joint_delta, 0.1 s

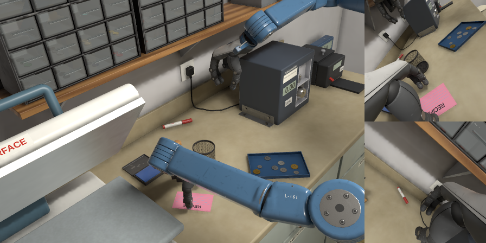R joints 85 75 -89 121 46 -89 92, 668 -496 233, 3 -6 -100, 71 -70 6, 44, tips 21 34 177, 34 99 178, 9 100 178, -14 57 94, -31 56 85. L joints 63 3 -60 47 86 -76 -70, 814 -107 42, -1 0 -100, 21 98 0, 84, tips 21 -14 177, 34 -119 178, 9 -119 178, -14 -57 93, -30 -55 85. Torso joints 496. Camera 756 730 861, 7 -84 -54, -100 -2 -9

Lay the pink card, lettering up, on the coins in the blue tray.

R501500501500501499499501t500499500i500501500m500500500r500500500l500500500 L498499484486511516486501t499500500i500499500m501500500r500500501l500500500 T499
